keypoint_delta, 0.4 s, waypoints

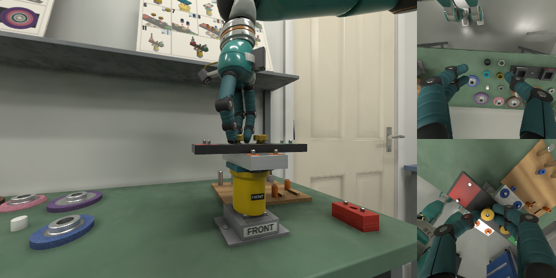R 49 -9 243, -1 100 1, 54 0 84, 22, tips 0 -19 145, 12 19 146, -12 21 146. L -268 -74 55, 1 100 1, -96 1 -27, 64, tips 0 41 145, 12 -40 147, -12 -40 147. Base. Head -18 0. Camera 159, 0 0 100, 100 0 0

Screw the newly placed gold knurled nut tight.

R495473511497499497506499502t500498500i500500499m500499500 L500500500t500500500i500501500m500501500 B500500500 E500500
